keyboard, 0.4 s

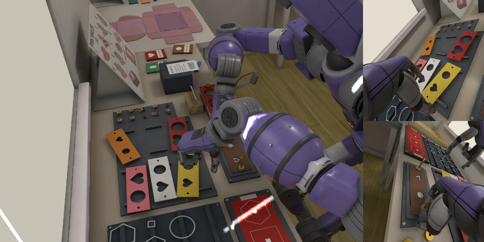R 90 709 773, 0 100 0, -28 0 -96, 5, tips 17 32 106, 18 61 108, 6 43 70, -10 41 62. L 0 620 583, 0 100 0, 93 0 -36, 46, tips 15 -5 125, 15 -88 126, 6 -44 74, -10 -40 66. Base. Camera 717, -4 63 77, 100 7 0

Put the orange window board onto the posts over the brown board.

R> a25 r33 w19 e2 z4 thumb 0 -1 0 index -1 3 0 middle 0 0 2 ring 0 -1 3 L> a74 f1 w80 q22
